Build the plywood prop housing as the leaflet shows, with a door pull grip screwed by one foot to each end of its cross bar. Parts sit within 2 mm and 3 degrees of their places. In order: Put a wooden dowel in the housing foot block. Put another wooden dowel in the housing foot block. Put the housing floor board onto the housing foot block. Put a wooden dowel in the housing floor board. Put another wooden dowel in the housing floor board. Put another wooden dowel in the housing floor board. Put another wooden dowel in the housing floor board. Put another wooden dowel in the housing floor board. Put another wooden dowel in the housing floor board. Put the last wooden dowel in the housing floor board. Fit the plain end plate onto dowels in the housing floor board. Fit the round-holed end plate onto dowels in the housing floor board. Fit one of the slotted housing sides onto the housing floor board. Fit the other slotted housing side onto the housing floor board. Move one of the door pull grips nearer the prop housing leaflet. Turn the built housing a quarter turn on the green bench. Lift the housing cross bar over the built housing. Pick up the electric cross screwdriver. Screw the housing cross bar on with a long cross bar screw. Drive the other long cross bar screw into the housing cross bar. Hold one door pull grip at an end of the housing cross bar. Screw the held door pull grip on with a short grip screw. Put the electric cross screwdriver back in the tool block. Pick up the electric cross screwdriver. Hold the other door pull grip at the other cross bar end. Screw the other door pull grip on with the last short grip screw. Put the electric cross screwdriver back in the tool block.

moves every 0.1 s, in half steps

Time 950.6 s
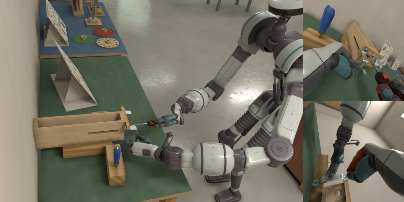C536 R534726513408514462525447419035t529531653i530588655m506585654e640757646 L511747504476535590595490529002t521459653i529438654m506435653e661705458

hold
hold
R495500498
R499500498t504526493 L499502498
R499500498
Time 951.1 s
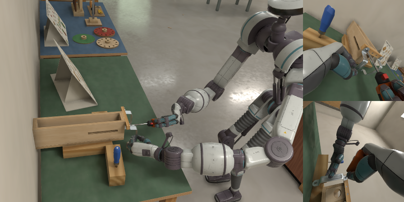C536 R534726513408514463525447419035t529531654i530588655m506585654e640757645 L511747504476535590595490529002t521459653i529438654m506435653e661705458

R500500500
hold
hold
hold
R496500500t503537487i500475493m500491497
R491500500t504540485i500473492m500490496
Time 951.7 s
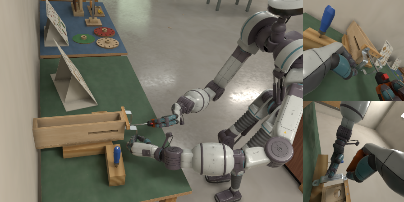C536 R535726513408514463525447419035t529531654i530588655m506585654e641757645 L511747504476535590595490529002t521459653i529438654m506435653e661705458

R488500499t504541484i500472491m500489496
R486500498
hold
Ri499471491
hold
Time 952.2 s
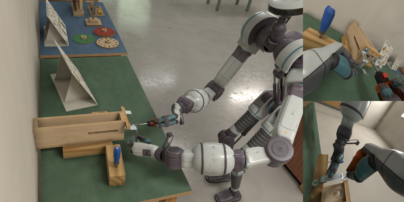C536 R534726513408514463525447419034t530532653i530588655m505584654e640757645 L511747504476536590595490529002t521459653i529438654m506435653e661705458

hold
hold
hold
hold
L498502501501500497500
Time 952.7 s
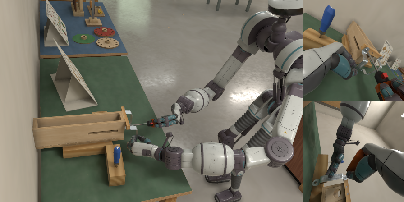C536 R534726513408514463525447419034t530532653i529588655m505584654e640757645 L511747504476536590595490529002t521459653i529438654m506435653e661705458

R486502498 L498500501502500495500
hold
R484500499 L498500501501500497500
Rt502541484
R481500498 L497502499
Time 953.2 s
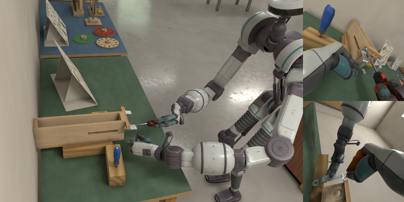C536 R534726513408515463525448418034t530532653i530588655m505585654e640757645 L512747504477535591595487529002t521459653i529438654m506435653e661704457

R479502497 L496504497
R475500499t497540484
R472500498
R468500498
R464498495 L493506499
